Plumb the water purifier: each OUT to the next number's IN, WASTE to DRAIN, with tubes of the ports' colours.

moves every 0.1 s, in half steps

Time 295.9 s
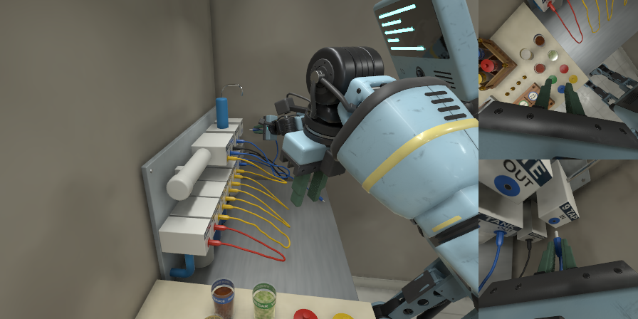C521 R516588570442527577506407537014e623565545 L526558351488597523590500543026e564549284

R471516530
R486506514
R495500503
hold
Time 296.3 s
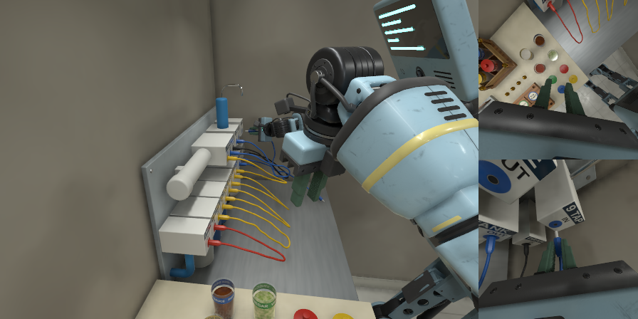C521 R513590574442526577505407535014e620566544 L526558351488597523590500543026e564549284

hold
R489500504
R481500507
R477500507
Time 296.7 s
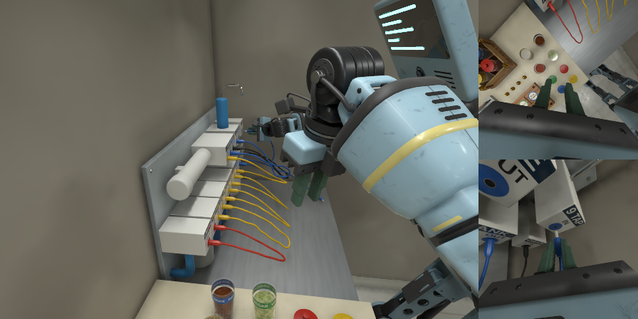C521 R511590575442526577506407535014e618566544 L526558351488597523590500543026e565549284

R477500505
R473500504
R467500505e468494487
R463500507 L500500502
